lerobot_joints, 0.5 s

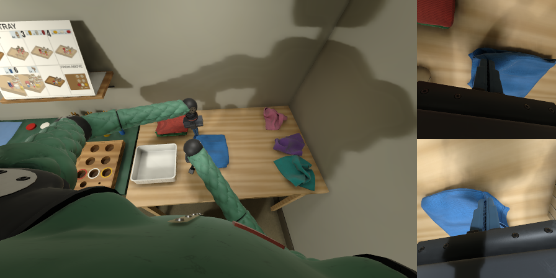R joints 4 -2 -48 103 -7 -103 32, 497 160 847, 15 -5 -99, -25 97 -8, 2. L joints 43 45 -71 95 67 -75 -118, 686 229 851, -10 -16 -98, 28 -95 12, 2. Torso joints 932. Base. Camera 130 22 1678, 53 12 -84, 23 -97 0
{"right_j1.pos": 4.3, "right_j2.pos": -1.6, "right_j3.pos": -48.1, "right_j4.pos": 103.1, "right_j5.pos": -6.5, "right_j6.pos": -102.6, "right_j7.pos": 31.7, "right_grip.pos": 2, "left_j1.pos": 42.8, "left_j2.pos": 44.8, "left_j3.pos": -70.8, "left_j4.pos": 95.1, "left_j5.pos": 66.5, "left_j6.pos": -74.6, "left_j7.pos": -118.3, "left_grip.pos": 2, "t1.pos": 931.8, "forward.pos": 0.0, "left.pos": 0.0, "turn_left.pos": 0.0}

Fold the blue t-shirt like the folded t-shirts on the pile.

{"right_j1.pos": 4.5, "right_j2.pos": -1.5, "right_j3.pos": -47.8, "right_j4.pos": 104.2, "right_j5.pos": -6.5, "right_j6.pos": -104.0, "right_j7.pos": 31.4, "right_grip.pos": 1, "left_j1.pos": 43.2, "left_j2.pos": 44.8, "left_j3.pos": -70.6, "left_j4.pos": 95.6, "left_j5.pos": 66.9, "left_j6.pos": -75.3, "left_j7.pos": -118.0, "left_grip.pos": 0, "t1.pos": 931.9, "forward.pos": 0.1, "left.pos": -0.1, "turn_left.pos": 0.0}
